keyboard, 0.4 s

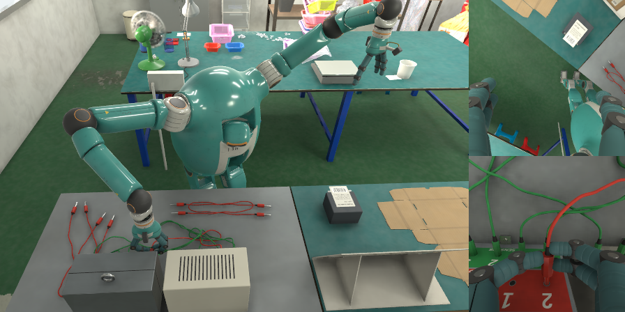R -261 956 607, 2 100 -9, 99 -1 15, 5, tips 0 -11 128, 12 10 130, -12 12 131. L 501 531 1080, 0 100 0, -79 0 -61, 126, tips 0 75 145, 12 -74 147, -12 -74 147. Base. Camera 1052, 1 65 76, 100 -2 0

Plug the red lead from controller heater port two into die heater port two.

R> d1 r1 s21 x5
